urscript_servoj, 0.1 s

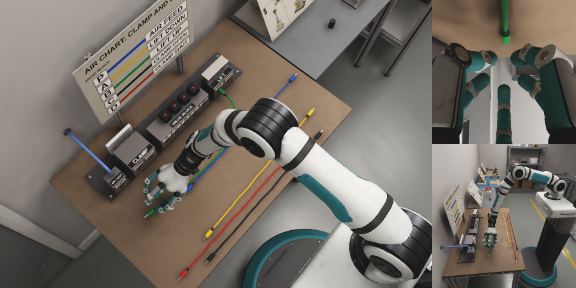R joints -4 67 91 -97 -45 -6, 615 221 923, 12 72 -69, -49 64 59, 38, tips 0 -27 147, 26 -9 147, 16 22 146, -16 22 146, -26 -9 147. Torso joints 892. Base. Camera 240 367 2264, 25 -28 -93, -75 -66 0
servoj([-0.0743, 1.1738, 1.5957, -1.6932, -0.7938, -0.1122])
rq_move(194)
set_thumb([0.000, -0.027, 0.147])
set_index([0.026, -0.009, 0.147])
set_middle([0.016, 0.022, 0.146])
set_ring([-0.016, 0.022, 0.146])
set_little([-0.026, -0.009, 0.147])
set_torso([0.892])
set_base([0.000, 0.000, 0.0000])

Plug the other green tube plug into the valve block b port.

servoj([-0.0843, 1.1934, 1.5740, -1.6944, -0.8000, -0.1182])
set_ring([-0.016, 0.021, 0.146])
set_base([0.000, 0.000, 0.0002])
